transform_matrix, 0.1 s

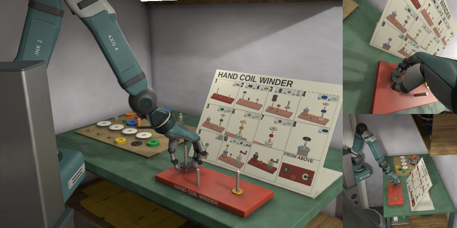R 234 -362 42, 1 -1 -100, 40 -92 2, 33, tips 15 22 124, 24 71 125, 7 70 125. Base. Camera -767 -462 495, 95 13 -29, 13 -99 -4
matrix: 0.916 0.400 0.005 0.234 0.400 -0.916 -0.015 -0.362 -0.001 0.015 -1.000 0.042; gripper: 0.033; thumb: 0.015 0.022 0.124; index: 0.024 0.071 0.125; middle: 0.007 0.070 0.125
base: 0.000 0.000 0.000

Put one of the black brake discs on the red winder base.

matrix: 0.916 0.400 0.006 0.234 0.400 -0.916 -0.015 -0.362 -0.001 0.017 -1.000 0.039; thumb: 0.015 0.021 0.124; index: 0.024 0.072 0.125; middle: 0.007 0.071 0.125
